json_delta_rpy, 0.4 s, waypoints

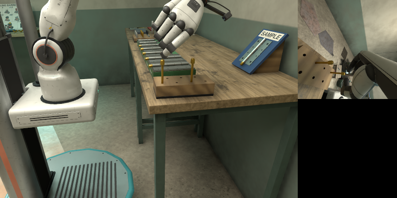R 425 -186 955, -59 20 -78, -33 -94 0, 12, tips 24 43 154, 25 90 157, 9 62 106, -14 57 93, -30 55 84. Base. Camera 286 -826 1118, 13 89 -43, 99 -16 -2

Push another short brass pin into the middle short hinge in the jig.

{"arm": {"position": {"x": -9.7, "y": -5.5, "z": -28.2}, "rotation": {"roll": -0.1, "pitch": -0.4, "yaw": -0.5}, "index": {"index_x": 0.0, "index_y": -0.3, "index_z": -0.1}, "middle": {"middle_x": 0.0, "middle_y": 0.0, "middle_z": -0.5}, "ring": {"ring_x": -0.1, "ring_y": 0.2, "ring_z": 0.2}, "little": {"little_x": 0.3, "little_y": 0.2, "little_z": -0.3}}}
